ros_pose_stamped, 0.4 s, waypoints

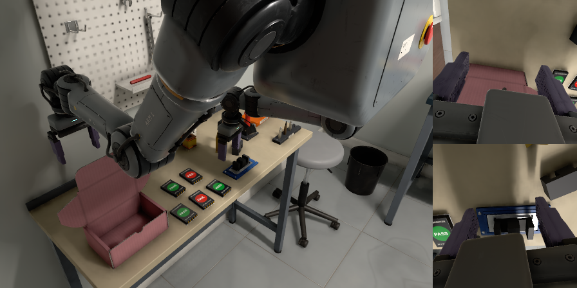R 423 -241 61, 5 1 -100, 13 -99 0, 80. L 607 205 208, 0 0 -100, 0 -100 0, 94. Base. Camera -186 516 732, 55 -62 -55, -75 -66 0
right_pose: {position: {x: 0.4234, y: -0.2408, z: 0.0608}, orientation: {x: -0.997, y: -0.066, z: -0.027, w: 0.003}}
right_gripper: {position: 0.0804}
left_pose: {position: {x: 0.6070, y: 0.2051, z: 0.2084}, orientation: {x: -1.000, y: 0.000, z: 0.000, w: 0.000}}
left_gripper: {position: 0.0940}
base: {forward: 0.0000, left: 0.0000, turn_left: 0.000}

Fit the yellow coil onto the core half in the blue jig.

right_pose: {position: {x: 0.5005, y: -0.2127, z: 0.0723}, orientation: {x: -0.998, y: -0.011, z: -0.060, w: 0.024}}
right_gripper: {position: 0.0664}
left_pose: {position: {x: 0.6079, y: 0.2053, z: 0.2086}, orientation: {x: -1.000, y: 0.000, z: 0.000, w: 0.000}}
